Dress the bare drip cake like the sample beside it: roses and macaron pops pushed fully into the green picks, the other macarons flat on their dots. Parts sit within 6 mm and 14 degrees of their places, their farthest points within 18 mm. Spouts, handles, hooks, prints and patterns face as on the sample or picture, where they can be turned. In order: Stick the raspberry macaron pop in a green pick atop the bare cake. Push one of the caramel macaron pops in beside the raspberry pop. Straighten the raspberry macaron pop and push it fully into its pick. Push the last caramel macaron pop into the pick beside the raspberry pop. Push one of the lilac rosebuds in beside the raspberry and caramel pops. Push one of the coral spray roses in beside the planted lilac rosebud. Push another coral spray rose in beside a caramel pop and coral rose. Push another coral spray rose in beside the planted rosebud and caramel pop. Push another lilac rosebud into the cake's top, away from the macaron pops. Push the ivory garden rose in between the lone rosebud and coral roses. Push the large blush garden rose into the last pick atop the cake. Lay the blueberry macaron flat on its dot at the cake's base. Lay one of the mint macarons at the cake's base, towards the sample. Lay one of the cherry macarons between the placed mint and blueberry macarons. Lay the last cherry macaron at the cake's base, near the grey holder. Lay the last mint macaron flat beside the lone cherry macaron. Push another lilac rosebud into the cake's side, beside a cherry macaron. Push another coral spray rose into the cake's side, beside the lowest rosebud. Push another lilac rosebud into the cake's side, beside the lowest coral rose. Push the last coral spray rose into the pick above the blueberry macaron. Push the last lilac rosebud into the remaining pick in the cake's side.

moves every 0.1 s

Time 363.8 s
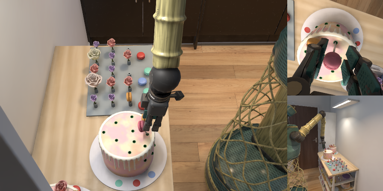C553 R509734395484599499502500400038e531572452

hold
R500500499
hold
hold
R496500500500500500511
R492502500
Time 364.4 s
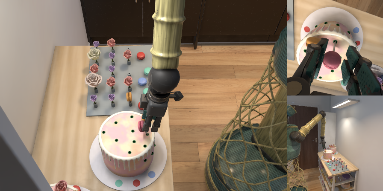C553 R508734395484599499502500400042e531572452

R490506500
R491509500
R495510500
R498510499
R499508499
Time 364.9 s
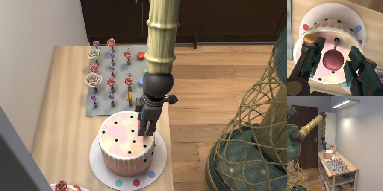C553 R504739395484599499502500400049e528576450

R500505500
R500503501
hold
hold
R500499499500500500492
